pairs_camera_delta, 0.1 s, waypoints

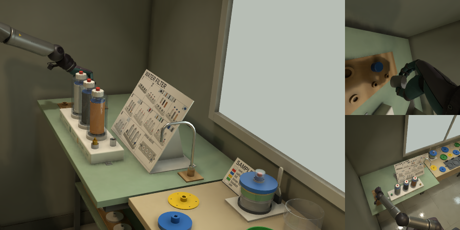R -404 -109 2061, 33 94 5, 57 -25 78, 30, tips 15 24 124, 24 70 125, 6 70 125, -10 41 57, -22 42 51. Base. Camera 744, 8 -93 -35

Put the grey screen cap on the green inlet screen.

position x=-13 y=+1 z=-94 rotation rx=-2.5 ry=+21.3 rz=+7.8 grip=-14 thumb thumb_x=+2 thumb_y=+16 thumb_z=-4 index index_x=-1 index_y=-9 index_z=-2 middle middle_x=+0 middle_y=-8 middle_z=-2 ring ring_x=+1 ring_y=-1 ring_z=+0 little little_x=+1 little_y=-1 little_z=+1 | base forward=+0 left=+0 turn_left=+0.0
